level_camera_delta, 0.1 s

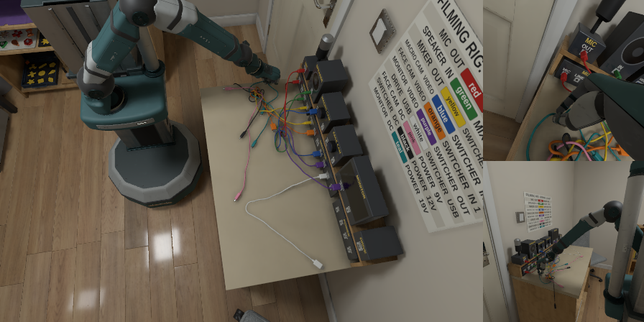R 146 949 747, 2 98 21, 100 0 -9, 0, tips 15 40 124, 16 56 126, 6 44 73. Base. Camera 996, 3 92 38, 100 -4 0

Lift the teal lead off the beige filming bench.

R500500500t500501499i500498499m500500499 B500500500
